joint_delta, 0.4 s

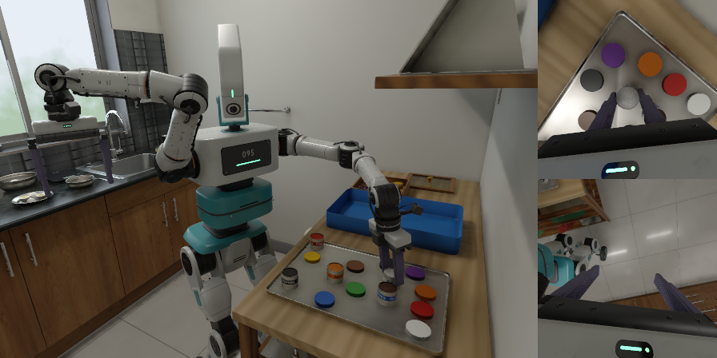R joints 136 -4 65 106 38 97 64, 138 -507 359, 0 0 -100, 0 -100 0, 128. L joints 89 13 -98 52 -96 86 -73, 622 166 40, 8 16 -98, 92 -38 1, 49. Torso joints 331. Base. Camera 1034 -586 614, -76 57 -32, 61 79 -3

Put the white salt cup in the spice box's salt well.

R500499500500500500500500 L570534523550527571503494 B500500500
